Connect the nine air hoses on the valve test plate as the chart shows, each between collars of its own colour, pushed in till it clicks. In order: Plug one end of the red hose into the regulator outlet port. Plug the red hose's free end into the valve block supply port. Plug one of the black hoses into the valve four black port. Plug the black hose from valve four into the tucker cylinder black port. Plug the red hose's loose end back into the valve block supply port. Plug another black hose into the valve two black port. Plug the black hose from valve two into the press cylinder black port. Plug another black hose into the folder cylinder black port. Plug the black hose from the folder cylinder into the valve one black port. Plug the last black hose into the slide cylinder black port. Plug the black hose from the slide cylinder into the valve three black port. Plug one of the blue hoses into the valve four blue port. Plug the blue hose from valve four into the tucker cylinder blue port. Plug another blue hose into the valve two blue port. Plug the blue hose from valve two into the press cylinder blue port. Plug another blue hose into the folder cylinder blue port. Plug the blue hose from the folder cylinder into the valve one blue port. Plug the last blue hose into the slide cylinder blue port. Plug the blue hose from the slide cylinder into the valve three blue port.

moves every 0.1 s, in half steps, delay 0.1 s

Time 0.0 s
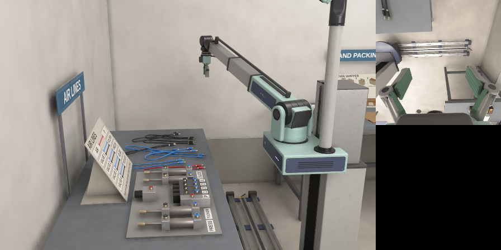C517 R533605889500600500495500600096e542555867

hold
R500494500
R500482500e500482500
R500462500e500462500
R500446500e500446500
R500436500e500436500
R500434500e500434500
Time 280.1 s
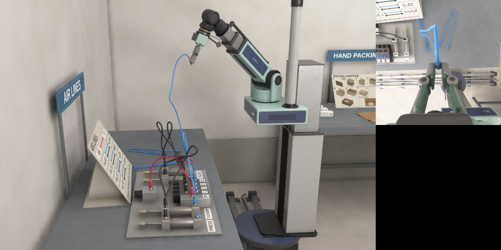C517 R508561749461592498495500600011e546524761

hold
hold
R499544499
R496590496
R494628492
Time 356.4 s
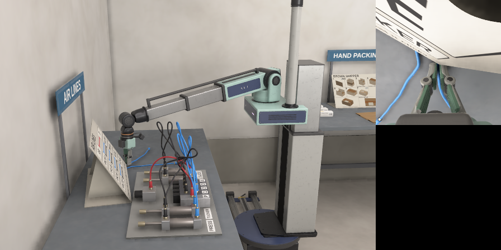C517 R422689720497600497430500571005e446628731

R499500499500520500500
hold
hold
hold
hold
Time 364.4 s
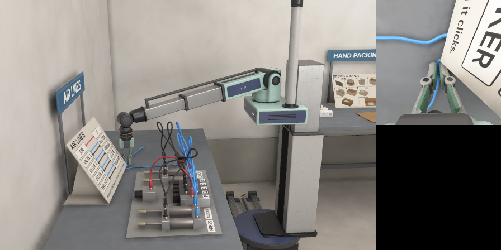C517 R421689720501600497404500473005e443628732

R496500504500466500500
R494500503500464500500
R496500504501464499500
R494500503503462500500
R494500503503464500500
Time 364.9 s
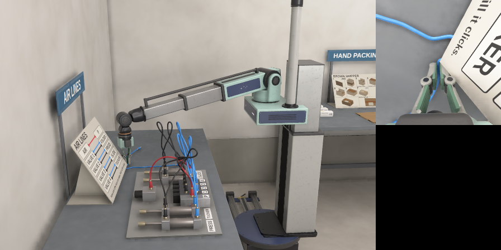C517 R420689721502600496414499449005e442628733

R494500503503464500500
R494502503503464500500
R496502502503462500500
R496500502503464500500
R497500500501474501500
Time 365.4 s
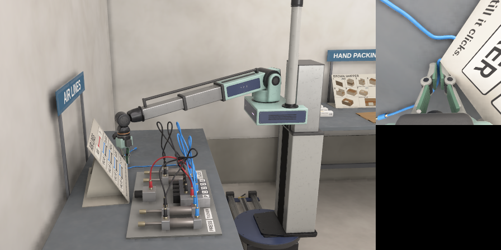C517 R419689721503600497430500429005e440628733

hold
hold
hold
hold
hold
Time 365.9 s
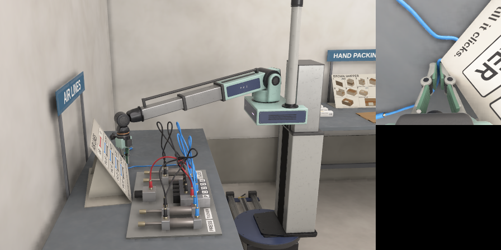C517 R419689721503600497436499423005e440628733

hold
hold
hold
hold
hold
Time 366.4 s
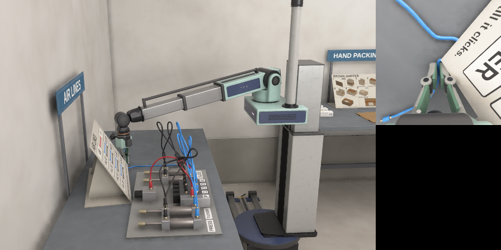C517 R419689721503600497436499423005e440628733

hold
hold
hold
hold
hold
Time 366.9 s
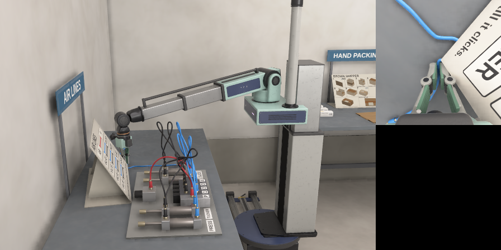C517 R419689721503600497436499423005e440628733

hold
hold
hold
hold
hold
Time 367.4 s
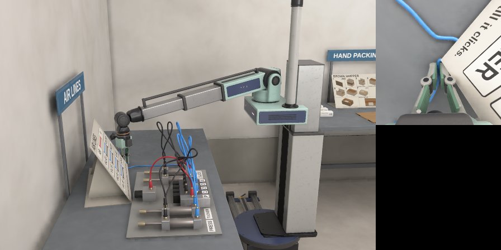C517 R419689721503600497436499423005e440628733

hold
hold
hold
hold
hold
